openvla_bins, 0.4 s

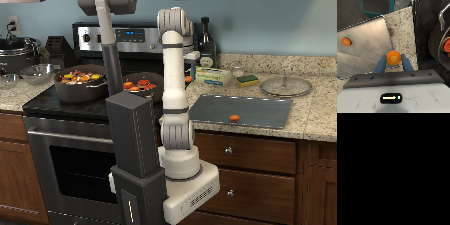R 90 -161 2102, 10 90 42, -85 -15 51, 41. Base. Camera 923, -10 -90 -43

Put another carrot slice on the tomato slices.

71 113 174 127 128 127 92 128 128 128
